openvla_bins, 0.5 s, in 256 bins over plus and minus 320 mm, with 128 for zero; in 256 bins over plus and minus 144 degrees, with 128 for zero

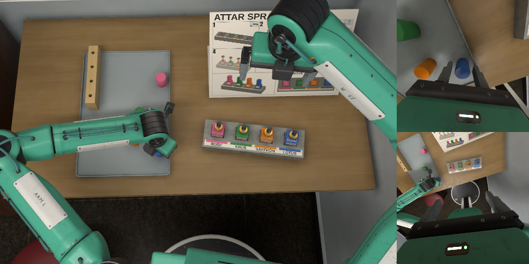R 147 -107 861, 0 31 95, 99 10 -3, 110. L -119 54 1364, 0 32 95, 82 54 -18, 50. Base. Camera 1344, 0 -32 -95

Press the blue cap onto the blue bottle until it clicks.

128 128 128 128 128 128 255 128 128 128 128 128 128 51 128 128 128
